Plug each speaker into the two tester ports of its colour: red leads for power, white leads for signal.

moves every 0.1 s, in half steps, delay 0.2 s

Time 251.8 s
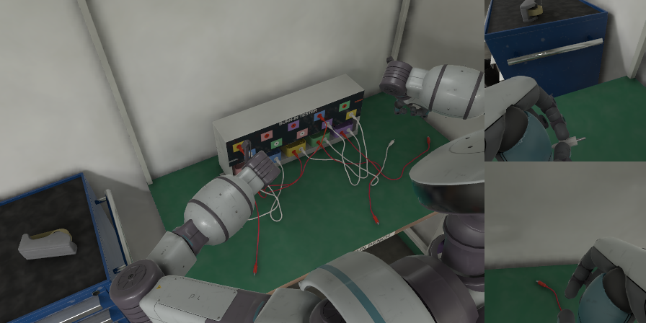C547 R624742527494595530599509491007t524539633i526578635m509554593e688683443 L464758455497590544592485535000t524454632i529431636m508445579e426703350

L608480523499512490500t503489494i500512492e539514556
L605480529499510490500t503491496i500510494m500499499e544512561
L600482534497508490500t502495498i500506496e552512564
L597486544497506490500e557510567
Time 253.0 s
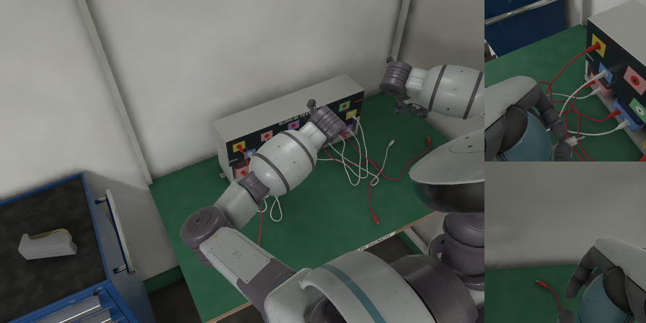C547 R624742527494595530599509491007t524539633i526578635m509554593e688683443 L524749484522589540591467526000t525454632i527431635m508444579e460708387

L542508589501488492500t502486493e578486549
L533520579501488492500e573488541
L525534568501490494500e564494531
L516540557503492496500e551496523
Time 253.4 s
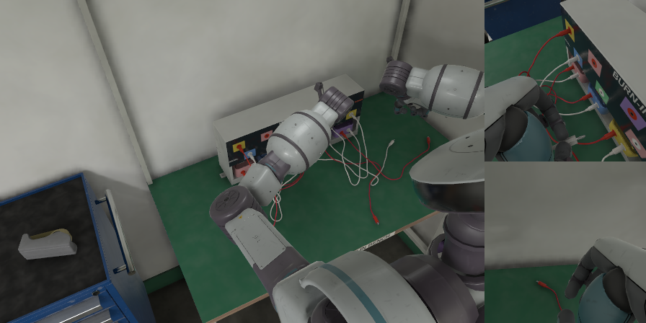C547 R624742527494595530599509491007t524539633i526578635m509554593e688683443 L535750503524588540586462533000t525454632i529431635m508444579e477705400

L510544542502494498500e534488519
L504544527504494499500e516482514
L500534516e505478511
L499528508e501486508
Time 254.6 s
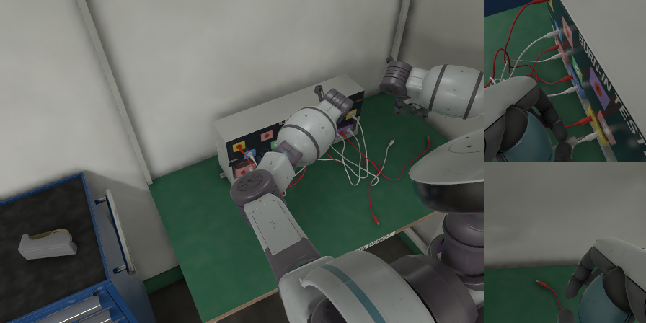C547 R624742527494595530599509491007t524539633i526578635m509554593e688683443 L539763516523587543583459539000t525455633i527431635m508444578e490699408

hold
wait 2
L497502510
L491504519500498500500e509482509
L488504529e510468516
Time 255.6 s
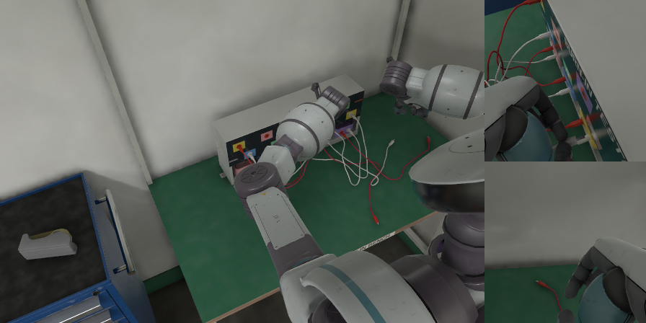C547 R624742527494595530599509491007t524539633i526578635m509554593e688683443 L537765521523587543582459539000t525455633i527431635m508444578e493695411

L497500508
L497498508
L497500506
Lt501494497
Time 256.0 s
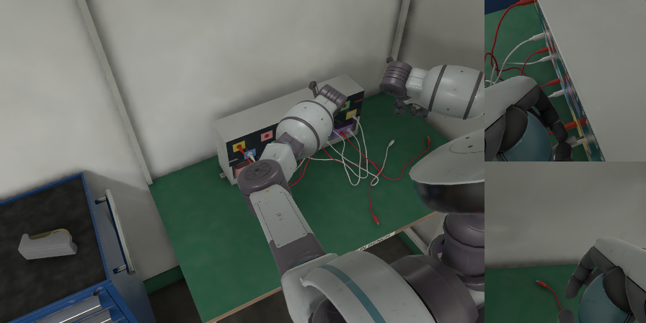C547 R624742527494595530599509491007t524539633i526578635m509554593e688683443 L535765523523587544582459539000t525455633i527431635m508444579e495694411

Lt501492496i502508495
Lt501490495i502510494
Lt501489494i502511493
Lt502487494i503513493
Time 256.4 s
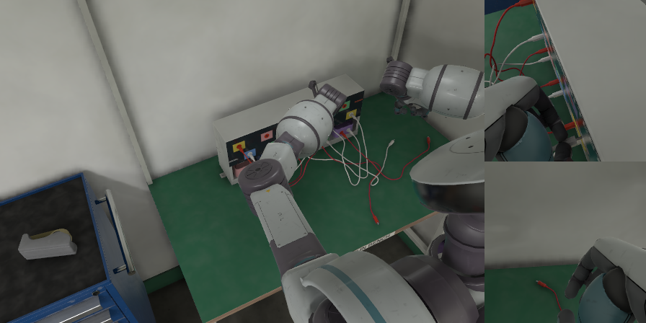C547 R624742527494595530599509491007t524539633i526578635m509554593e688683443 L535764524523587544582459539000t525455633i527431635m508444579e495694412

Lt502486493i503514492
Li502515491
L499496506i497516489
hold
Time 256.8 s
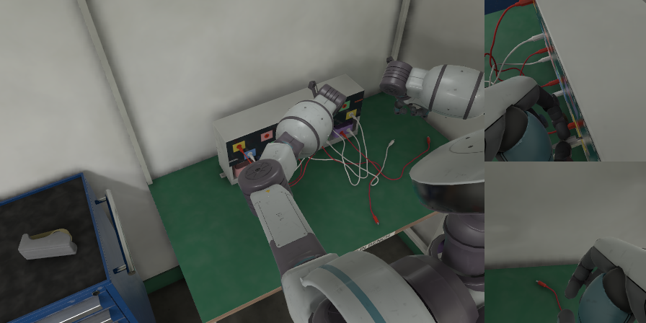C547 R624742527494595530599509491007t524539633i526578635m509554593e688683443 L535765524522587544582459540000t525454633i533430636m508444579e495694412

Lt504488493i503513491
L497498506t503487493i501514490
L497496510i499516489
L496492514t502486492i493514491
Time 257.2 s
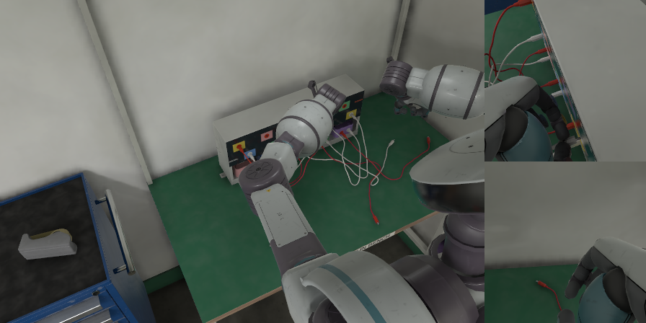C547 R624742527494595530599509491007t524539633i526578635m509554593e688683443 L535765524523587544582459540000t525454633i532430636m508444579e495694412

L496496514i496515490
L496502512
L496498516
L494500513
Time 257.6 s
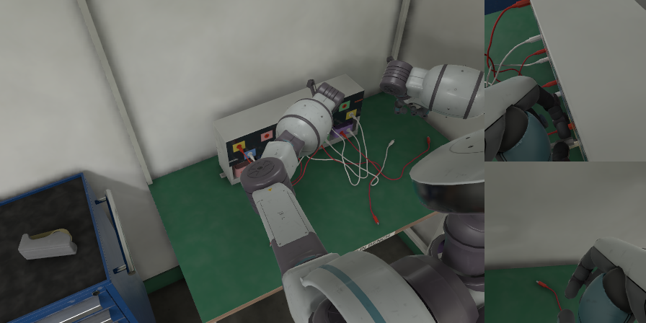C547 R624742527494595530599509491007t524539633i526578635m509554593e688683443 L534765526523587544582459540000t522453632i532430636m508444579e496693412

L494502515
hold
hold
hold
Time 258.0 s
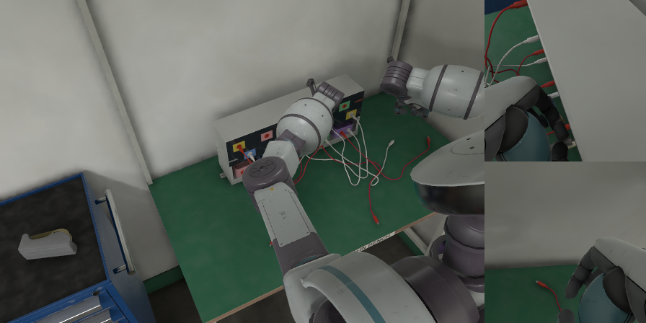C547 R624741526494595531599509491007t524539633i526578635m509554593e688683442 L534764527523587544582459540000t521453632i528430636m508444579e498693413

hold
L495500507t504490495i501512493
L495500505t501497499i500504498
L497500504t500501500i501500500
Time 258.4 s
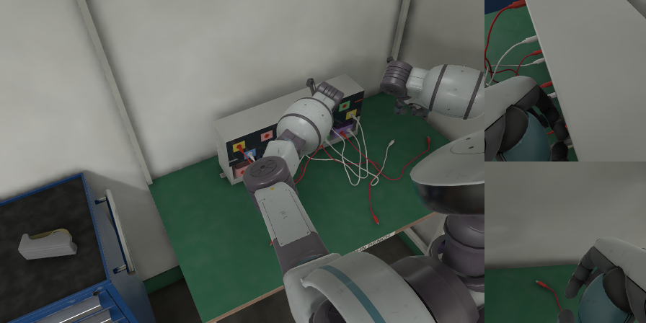C547 R624741527494595531599509491007t524539633i526578635m509554593e688683443 L534764527522587544582459540000t521453632i528430636m508444579e498693413

L498502502i501499500
L500502500t501501500
L500502498t501501500i500499500
L501502496t501503500i500497500
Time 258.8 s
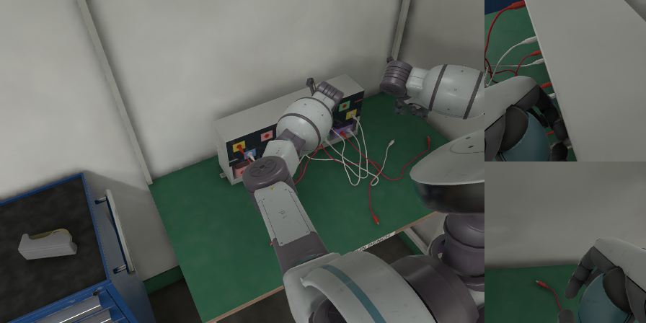C547 R624742527494595530599509491007t524539633i526578635m509554593e688683443 L533764528522587544582459539000t520454632i528429636m508444579e498692413

L501502496498500500500t500505500i500495500
L503500492494502497500i500497500
L506498487489506494500t500502500m500500501
L506498483483508492500t502500501i499500500m500501506e499482506
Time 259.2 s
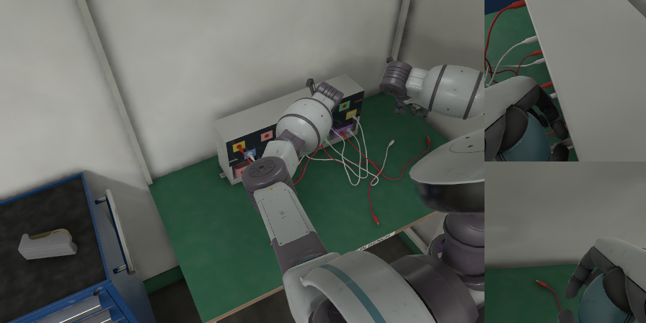C547 R624742527494595530599509491007t524539633i526578635m509554593e688683443 L534764527523587544582459539001t521456632i528427636m508444579e497693413

L508498483481510491500m500500507e499472510
L506496485483510492500t503500501m500500507e501478508
L506500485485508494500m500500507e503490505
Lm500501506e504496503
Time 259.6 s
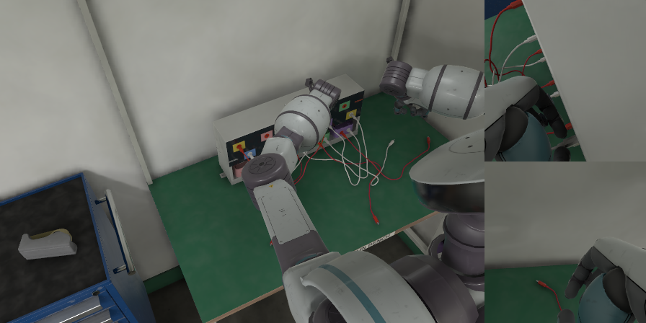C547 R624742527494595530599509491007t524539633i526578635m509554593e688683443 L535764523529590533582459540004t522459633i527424636m508444584e497690414

Lm500501505
L498498500
hold
Lt500498500i500502499
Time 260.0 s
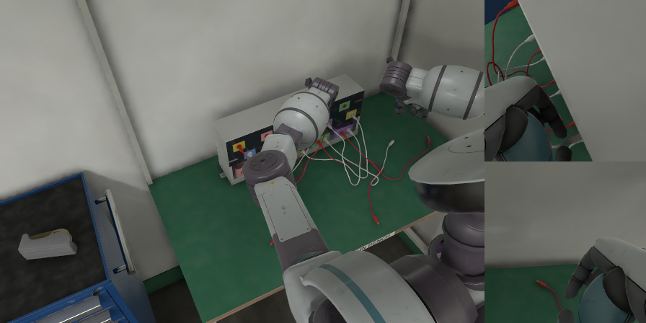C547 R624742527494595530599509491007t524539633i526578635m509554593e688683443 L536765521532591526582459539004t524459633i527424636m508445592e498689414

L500500500t500495500i500505500
Li500505500
Lt500496500i500505500
Lt500497500i501505500
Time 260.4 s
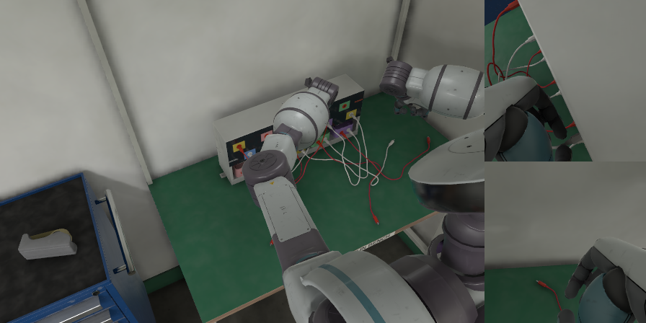C547 R624742527494595530599509491007t524539633i526578635m509554593e688683443 L536764521532591526582459539001t524457633i527427635m508445593e498689414

Lt500497500i501505500
Lt500497500
Lt500496500i500500499
Lt500499499i500503498
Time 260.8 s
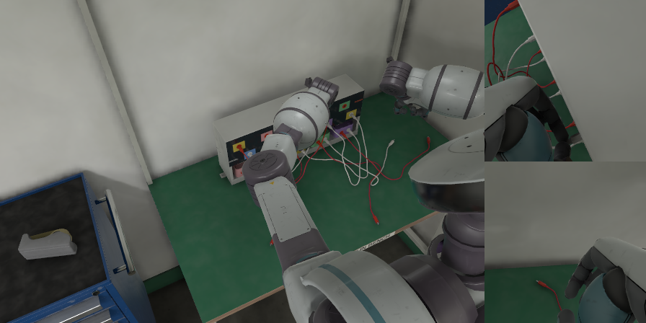C547 R624742527494595530599509491007t524539633i526578635m509554593e688683443 L536764521532591526582459540000t524453633i528433636m508445593e498689414

Lt501497498i501505498m500500497
L500498500m500501496
Lm500500496
Li500504498m500500496
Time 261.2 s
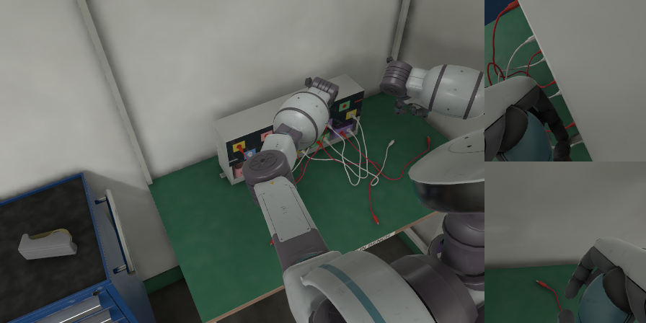C547 R624742527494595530599509491007t524539633i526578635m509554593e688683443 L536764521532591526582459540000t524452633i528433636m508445592e498689414

Lm500500497
Lm500500497
Lm500500499
L500500502
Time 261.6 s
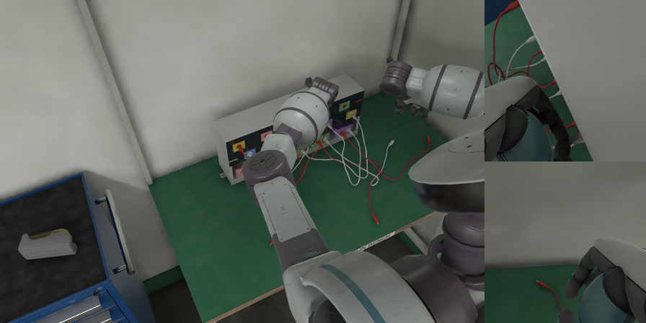C547 R624742527494595530599509491007t524539633i526578635m509554593e688683443 L536764521532591526582459540000t524452633i528434636m509445587e497689414

Lm500500502
hold
L497500504
Lm500500501
L497500504
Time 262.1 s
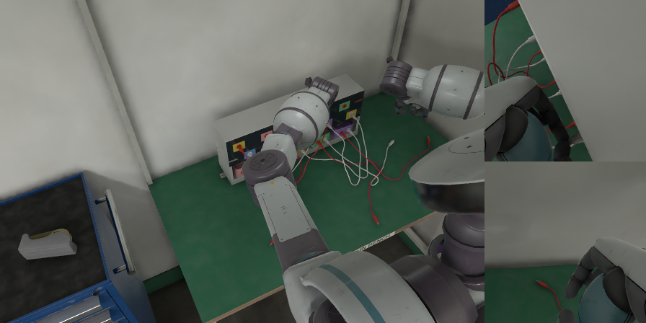C547 R624742527494595530599509491007t524539633i526578635m509554593e688683443 L536764521532591526582459539000t524452633i528434636m509446587e498689414

L497500506
hold
L495500509
L492500511
L492500513
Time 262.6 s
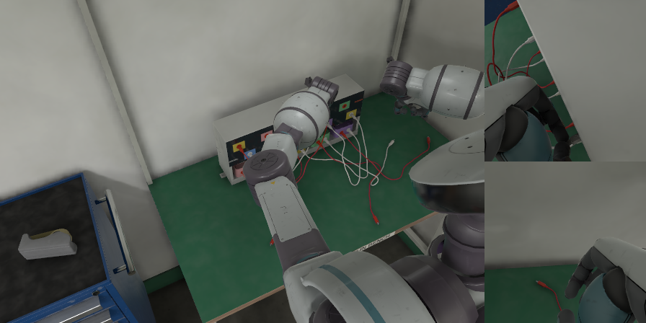C547 R624742527494595530599509491007t524539633i526578635m509554593e688683443 L536764521532591526582459539000t523452633i528434636m509446588e498688414

L494500513
Lt501495497i501505497
hold
Lt501494497i501507497m500500499
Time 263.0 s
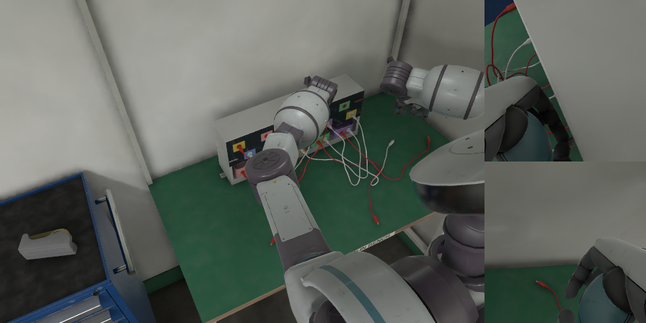C547 R624742526494595530599509491007t524539633i526578635m509554593e688683443 L535764522532591526582459540000t523453634i528434636m509446588e500688415

hold
L500502502t502493496i502508496m500500498
hold
L499504504t502491495i502509495m500500498
hold
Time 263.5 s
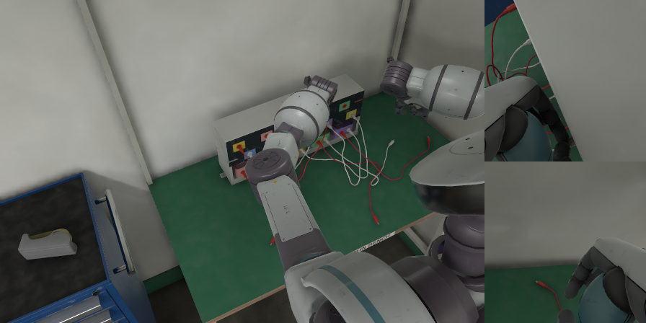C547 R624741527494595531599509491007t524539633i526578635m509554593e688683443 L535764522532591526582459540000t523453634i528434636m509446587e499688415

hold
L500502502t501490494i501510494m500500499
hold
Lt502489494i502511494m500500499
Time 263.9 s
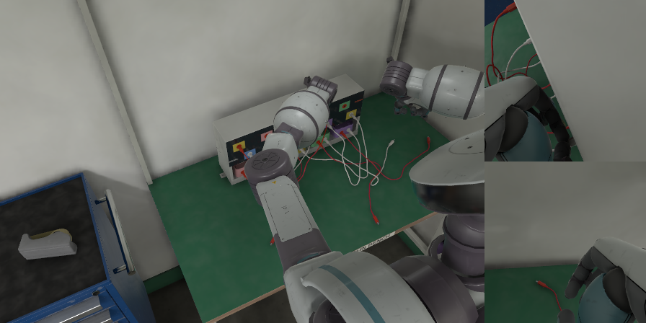C547 R624742527494595530599509491007t524539633i526578635m509554593e688683443 L535764522532591526582459540000t524453634i528434636m509446585e499688415

hold
L500500500t502488493i502512493m500500498
hold
Lt503486492i503513492
hold
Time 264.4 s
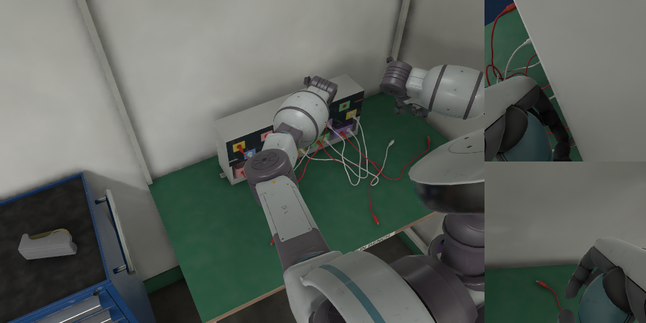C547 R624742527494595530599509491007t524539633i526578635m509554593e688683443 L535764522532591526582459539000t524453634i528434636m509446583e499688415

Lt502488493i502512493m500499499
R497498504500502498500 L499500504t501495497i501505497
R495500509502504498500 L497500510t499500500i498500500m500500501
R492512517505508497500 L494498515t499501500i496500499m500501501
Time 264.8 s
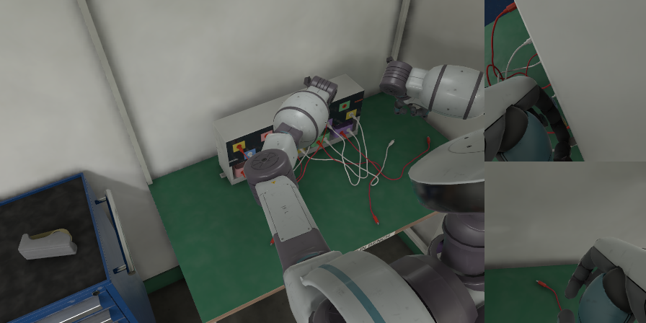C547 R624742527494595530599509491007t524539633i526578635m509554593e688683443 L536764521532591526582459540000t525453634i532434636m509445582e499688415

R491528521505512495500 L497502508t500502500i499499499
R487546520507514495500 L499502504
R485558520507514495500 L498500502t500503500i499497500
R488574514505510495500 L498496500t501506500i499492500m500500502
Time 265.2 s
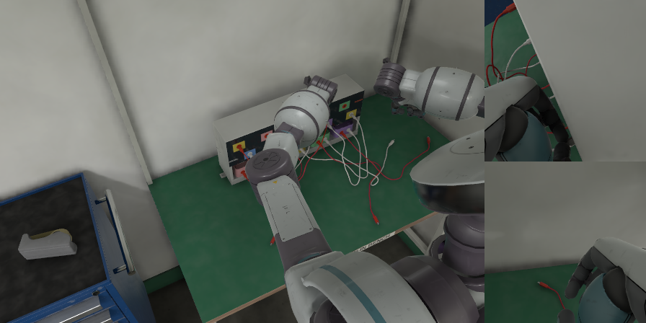C547 R623745530499594533599506485007t524539633i526578635m509554593e684685445 L535764522532591526582459540000t523454633i528433635m509446583e500688415

R492586511505506497500e471532504 L497492495t501508500i499487500m500502504
R497590506e478530501 L499484490i499492500m500500507
R497586504502502500500e480532499 L503474482t500502500m500500507e470486498
R498586502e478534497 L501460476i500501500m500499505e458470498
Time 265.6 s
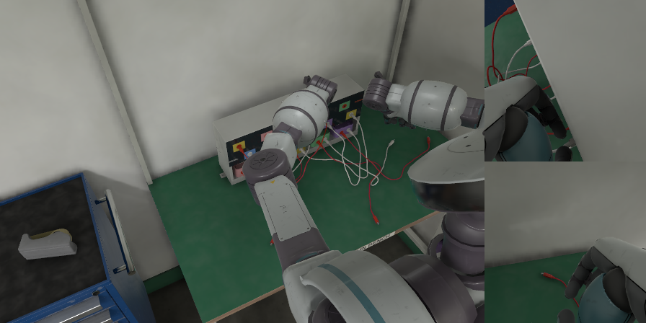C547 R621761533504593536598504478007t524539633i526578635m509554593e676693447 L535763522532591526582459540005t524461633i526422635m509447586e498688415

R497582504e478532497 L498448469500502500500m500499503e448466495
R497570504 L489438460500504502500e439470487
R498560502 L483436451498506502500e432476482
R498542502502500500500 L468438443499510504500e421478475
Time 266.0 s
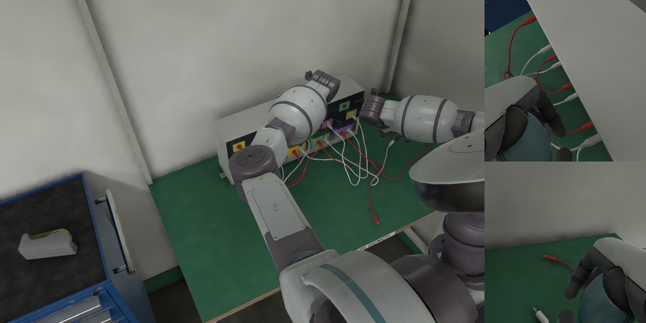C547 R620779534504593536597504478007t524539633i526578635m509554593e671699446 L535754517532591527583460539007t524461633i526422635m509446592e490683414

R500526500 L450446436501512506500e410478465
R498512500 L434464426501514508500e401484454
L423480418501516510500e395488443
R500500500 L416492411501518510500e392492434
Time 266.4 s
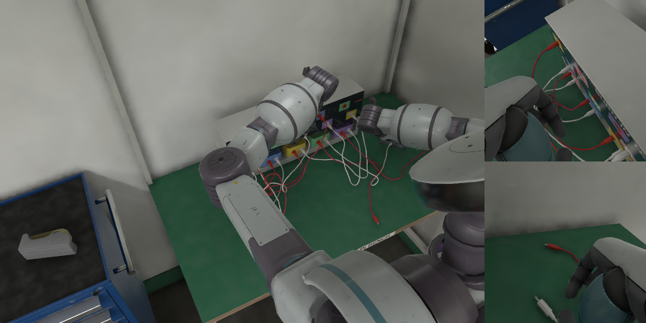C547 R620787534504593537597504478007t524539633i526578635m509554593e668703446 L527742504530592526587463532007t524461633i526422635m509445592e473678408

L414498409503520510500e393492424
L412502407503520510500e397492417
L412504405505518511500e401490411
L412504407505518511500e406488406
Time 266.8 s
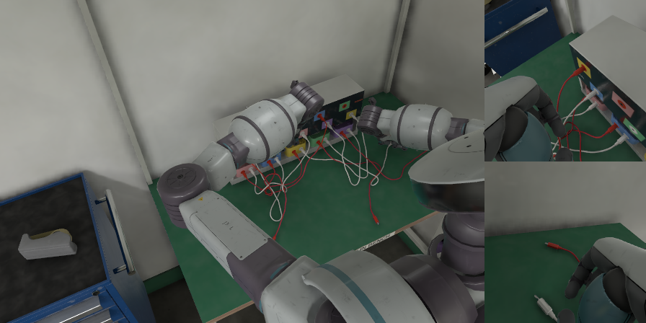C547 R620787534504593537597504478007t524539633i526578635m509554593e668703446 L509740486525593525593469520007t524461633i526422635m509445592e451676395

L412504407505520511500e411486401
L416502411505518511500e419486398
L421504416505516509500e430486397
L433502430505514509500e442494407
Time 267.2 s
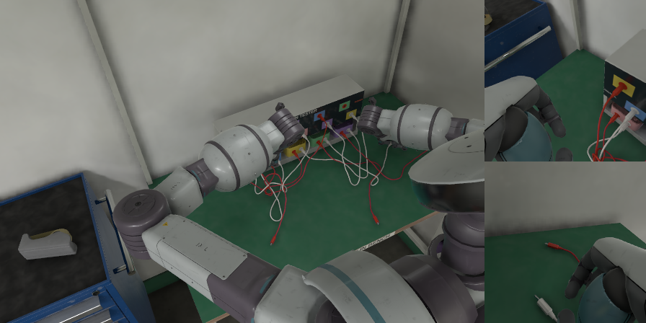C547 R620787534504593537597504478007t524539633i526578635m509554593e668703446 L491741466522594526597476505007t524461633i526422635m509445592e430674375

L446502442503512506500e457504419
L463504459501510504500
R500500502 L477498477502506502500
L489500490
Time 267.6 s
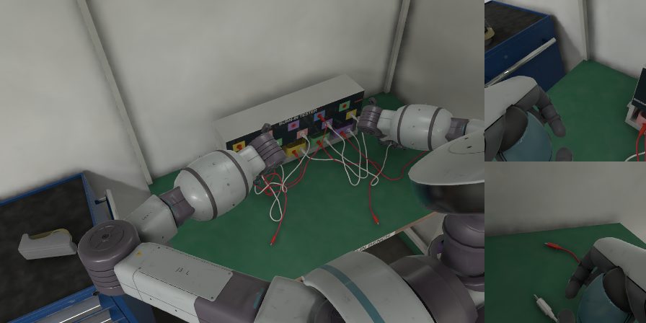C547 R620787534504593537597504478007t524539633i526578635m509554593e668704446 L478741452519594527598482495007t524461633i526422635m509445592e418673355

hold
L500500502500500500500
hold
hold
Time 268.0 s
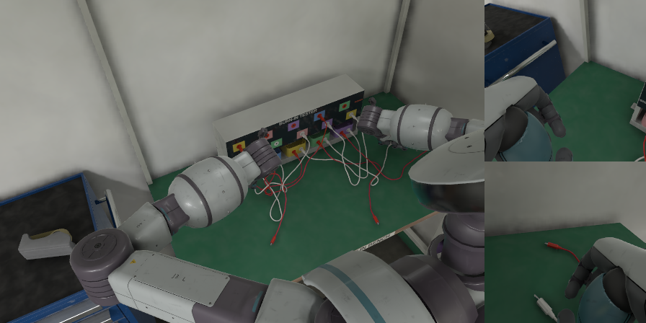C547 R620787534504593537597504478007t524539633i526578635m509554593e668704446 L476741450519594528598482493007t524461633i526422635m509445592e416673350

hold
R503506508t500498500i500502500
R505512519
R508520529500502500500t500498500
R509524534
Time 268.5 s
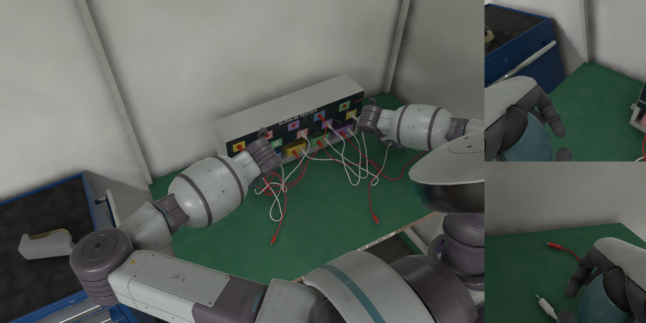C547 R620788535504593537597504478009t524538633i526579635m509554593e668704446 L476741450519594528598482493007t524461633i526422635m509445592e416673350

R507526525
R504522513
R501516504 L500500498
R502512500
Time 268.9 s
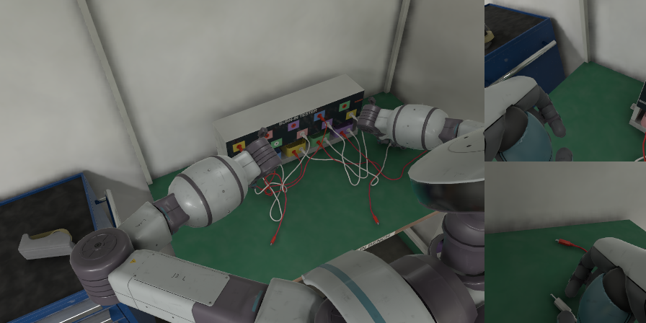C547 R622793541505593537597504477011t524536633i526580635m509554593e663706447 L476741450519594528598482493007t524461633i526422635m509445592e416673350

hold
hold
R498504500
Ri499501501
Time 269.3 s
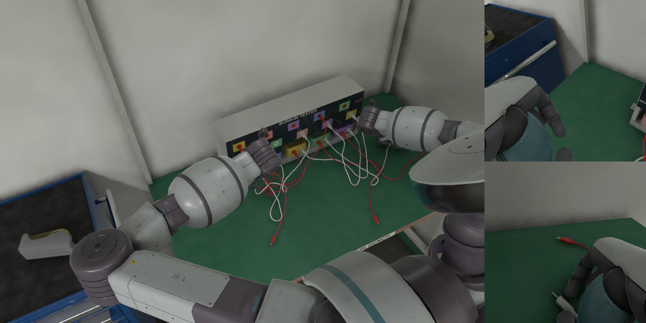C547 R622795541505593537597504477010t524536633i526580635m509554593e662707447 L476741450519594528598482493007t524461633i526422635m509445592e416673350

Rt500502500i500499501
Rt500505500i500496501
hold
Ri500495500
Rt500497500i500495500
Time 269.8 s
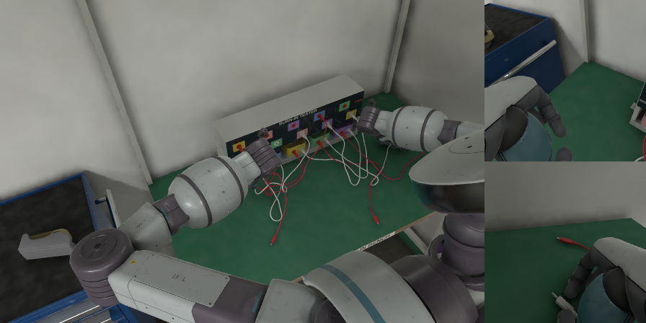C547 R623795541505593537597504477006t524539633i526578635m509554593e662707447 L476741450519594528598482493007t524461633i526422635m509445592e416673350

Ri501495500
R498502500i501496500
Ri501496500
Ri500496500
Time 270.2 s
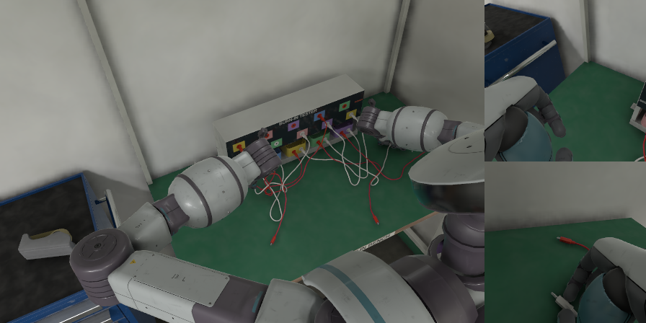C547 R622795541505593537597504477005t524538633i527572635m509554593e662707447 L476741450519594528598482493007t524461633i526422635m509445592e416673350

Ri500496501
Rt500502500i500501500
Rt501508498i501496497m500500498
Rt501514495i502490494m500499496
